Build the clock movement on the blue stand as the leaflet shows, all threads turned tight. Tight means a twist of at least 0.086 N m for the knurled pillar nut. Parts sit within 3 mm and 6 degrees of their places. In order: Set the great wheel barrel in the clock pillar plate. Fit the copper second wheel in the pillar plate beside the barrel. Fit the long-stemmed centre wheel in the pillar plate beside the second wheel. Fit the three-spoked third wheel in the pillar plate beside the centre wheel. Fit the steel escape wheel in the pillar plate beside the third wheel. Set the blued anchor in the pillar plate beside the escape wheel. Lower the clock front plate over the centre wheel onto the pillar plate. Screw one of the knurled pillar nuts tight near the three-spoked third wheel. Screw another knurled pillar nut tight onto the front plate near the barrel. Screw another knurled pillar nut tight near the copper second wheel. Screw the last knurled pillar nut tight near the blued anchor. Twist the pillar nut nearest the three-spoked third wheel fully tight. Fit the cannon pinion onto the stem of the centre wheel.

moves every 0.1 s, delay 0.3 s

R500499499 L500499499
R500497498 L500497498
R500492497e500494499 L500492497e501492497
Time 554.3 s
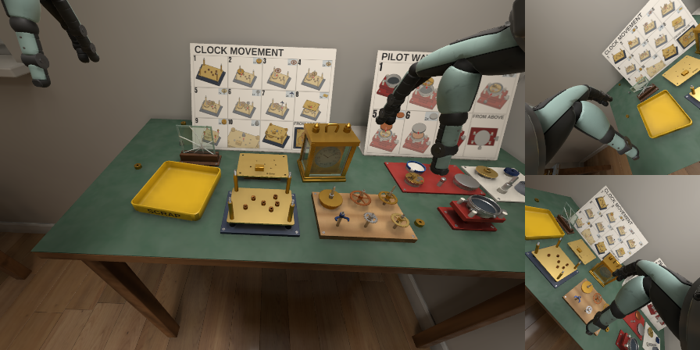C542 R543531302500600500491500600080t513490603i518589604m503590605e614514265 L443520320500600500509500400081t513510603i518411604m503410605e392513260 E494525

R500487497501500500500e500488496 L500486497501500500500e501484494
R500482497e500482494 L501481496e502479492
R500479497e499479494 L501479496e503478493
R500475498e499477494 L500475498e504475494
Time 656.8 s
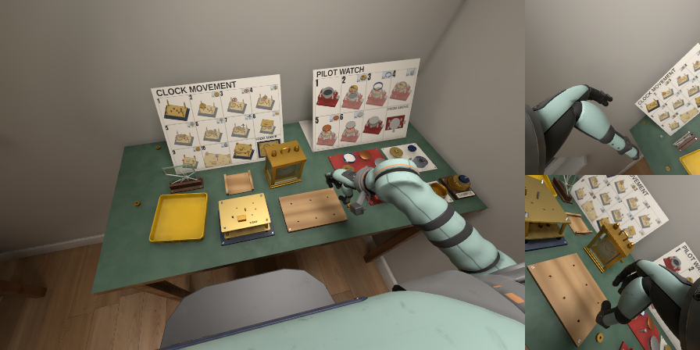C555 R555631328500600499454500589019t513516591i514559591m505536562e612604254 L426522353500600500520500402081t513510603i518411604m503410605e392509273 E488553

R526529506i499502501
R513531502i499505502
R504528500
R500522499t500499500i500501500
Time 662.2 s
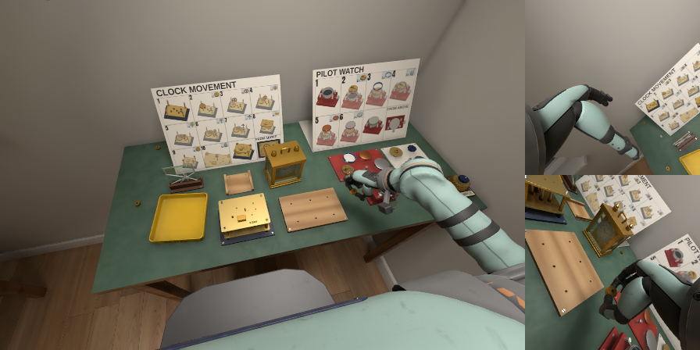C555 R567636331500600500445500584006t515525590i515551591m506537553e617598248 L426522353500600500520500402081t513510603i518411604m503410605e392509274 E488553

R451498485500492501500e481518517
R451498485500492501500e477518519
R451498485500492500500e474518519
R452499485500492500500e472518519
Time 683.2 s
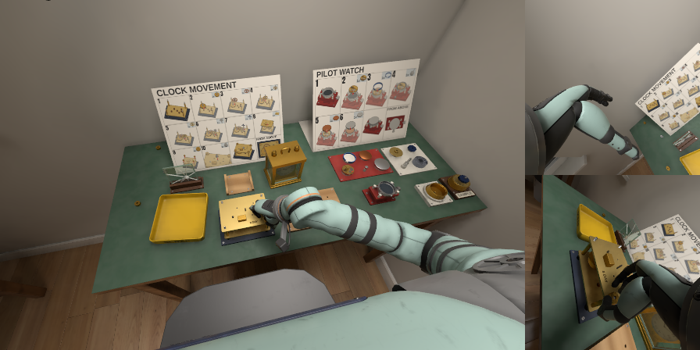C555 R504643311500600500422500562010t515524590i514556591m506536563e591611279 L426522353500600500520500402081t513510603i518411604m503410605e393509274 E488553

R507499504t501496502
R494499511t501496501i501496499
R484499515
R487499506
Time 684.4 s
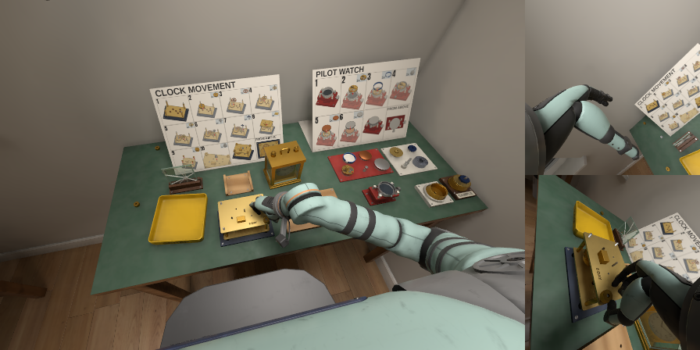C555 R502642313501600500422500562012t505522590i515557591m506536563e590610279 L426522352500600500520500402081t513510603i518411604m503410605e391509272 E488553

R514499499t503500499
R513500503t499500500i500499500
R508500507t496500500i500495499
R496499513i500494499
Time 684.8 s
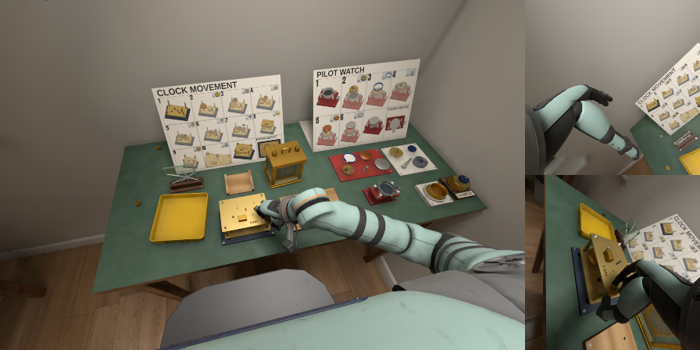C554 R507642311500600500422500562013t518522591i514560592m506536563e595610278 L426522352500600500520500402081t513510603i518411604m503410605e393509274 E488553

R485498515i500496499
R487498505i500499500
R493499494i500501500
R495499490i500501500
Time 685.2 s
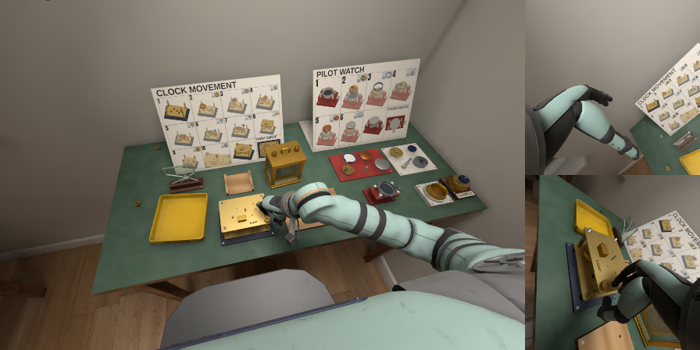C555 R507643314500600499422500562012t515522591i514557592m506536563e596608279 L426522353500600500520500402081t513510603i518411604m503410605e392509273 E488553

R495498490
R496498492t506500501
R497498493
Rt509499500
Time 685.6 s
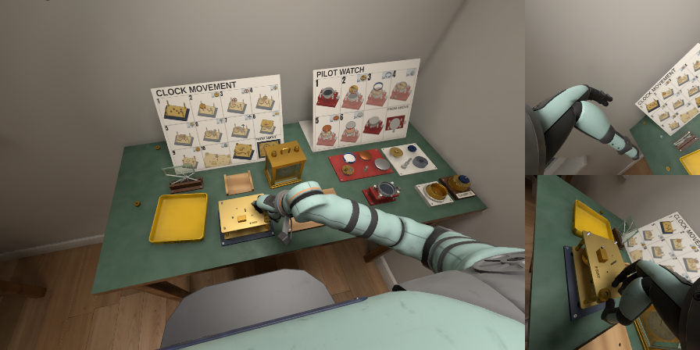C555 R504643315501600500422501562011t509522590i514557592m506536563e592610280 L426522352500600500520500402081t513510603i518411604m503410605e393509273 E488553

Rt510499500
R498499493t511499500
R502499492t512499500
R504499491t513499500
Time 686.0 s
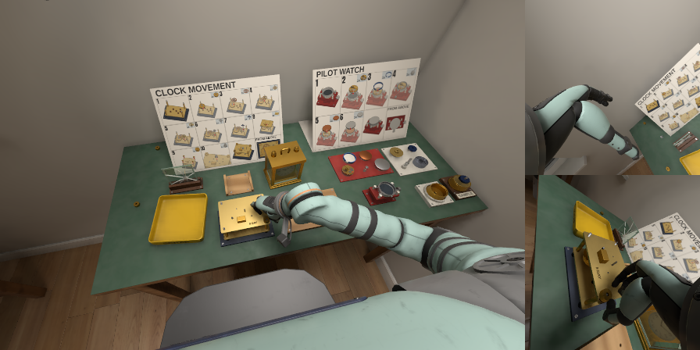C555 R503642314500600500422500562011t507523590i514557591m506536563e591610279 L426522352500600500520500402081t513510603i518411604m503410605e392509272 E488553

R502499492t514498500
Rt505499501i500496500
Rt496500500i500495500
hold
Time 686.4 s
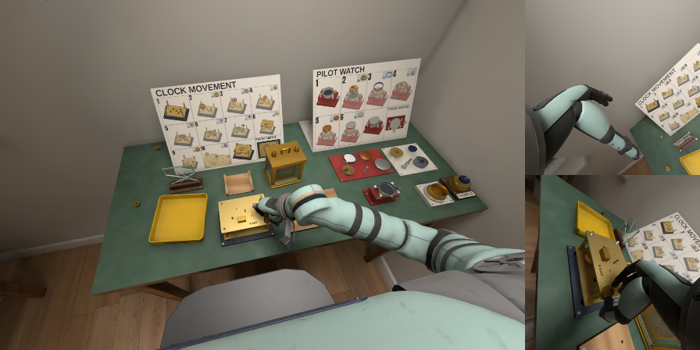C555 R505643312500600499422501562011t516522590i514557592m506536563e593610278 L426522352500600500520500402081t513510603i518411604m503410605e392509272 E488553

R501499501t496500500i501495500
Ri501495500
Rt499501500i500499499
Rt500506498i501496497m500500499
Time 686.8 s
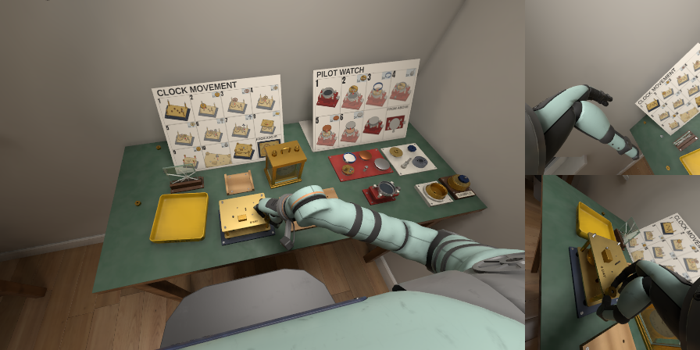C554 R505643313500600500422500562010t516522590i515553592m506536563e594610279 L426522353500600500520500402081t513510603i518411604m503410605e393509274 E488553

Rt501512496i502490494m500500497
Rt501517492i503484490
Rm500500497
Rt502517492i503482489m500500497
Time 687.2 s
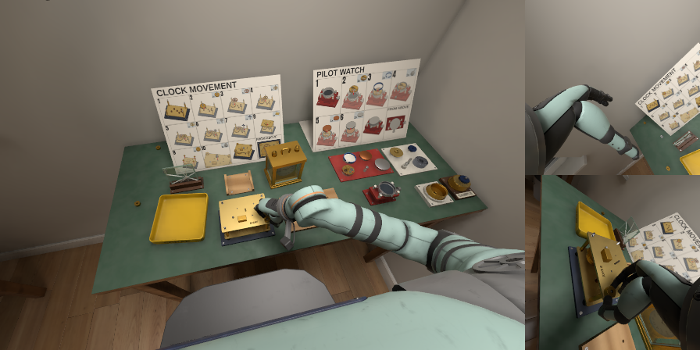C555 R505643312500600500422500562007t515524590i515551591m506536562e594610279 L426522352500600500520500402081t513510603i518411604m503410605e393509273 E488553

hold
Rm500500497
hold
hold
